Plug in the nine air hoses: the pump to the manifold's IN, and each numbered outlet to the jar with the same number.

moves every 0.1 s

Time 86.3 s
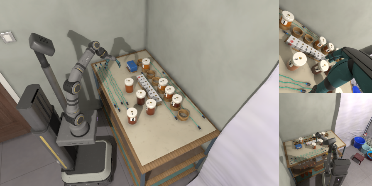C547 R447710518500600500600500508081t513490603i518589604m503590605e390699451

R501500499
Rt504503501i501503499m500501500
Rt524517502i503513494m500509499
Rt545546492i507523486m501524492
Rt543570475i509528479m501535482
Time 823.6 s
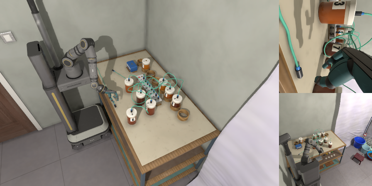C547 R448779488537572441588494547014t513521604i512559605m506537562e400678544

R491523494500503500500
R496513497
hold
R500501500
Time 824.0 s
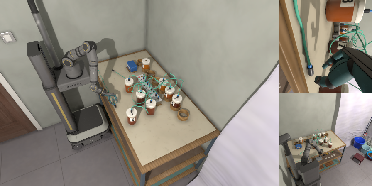C547 R447784487536571440589494545014t513521604i512559605m506537562e404683542

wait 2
R500506501501503501500
R501513502501505501500
R501517502501505501500
R501516501500503500500
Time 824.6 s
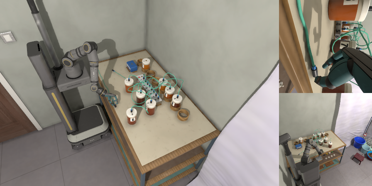C547 R447788487533572439591494542014t513521604i512559605m506537562e405685542

R500512500
R500510500
hold
hold
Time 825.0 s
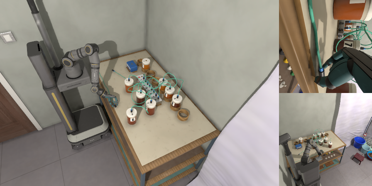C547 R446791487532572439591494541014t513521604i512559605m506537562e407689541

hold
Rt500502500i500497500
Rt500504500i500495500
Ri500495500
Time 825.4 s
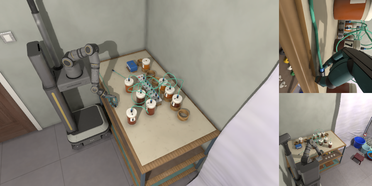C547 R446791487532572439591494541011t513523604i513556605m506537562e407689541

Rt500504500i500494500
Rt500504500i501494500
Rt500504500i501494500
Rt501504500i501494500
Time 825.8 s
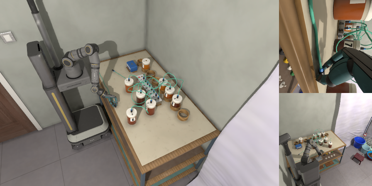C547 R447791487532572439591494541006t512526605i513551606m506537562e407689541

Rt501500500i501493500
R500501500t501502500i501496499
Rt501512496i502488495m500500499
Rt502521492i504480490m500500497
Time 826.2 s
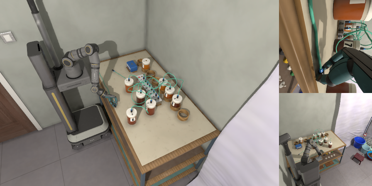C547 R446791487532572439591494541004t512526605i513548606m506537562e407689541

Rt503527488i505474486
Ri505476488m500500497
Rm500500497
hold
Rm500500497
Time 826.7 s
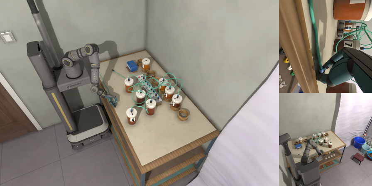C547 R446791487532572439591494541002t513527604i513547605m506537557e407689541

hold
hold
Rm500500498
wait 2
R502495503t503524490i504478489m500501498
R503487505501501501500t503523491i504479490
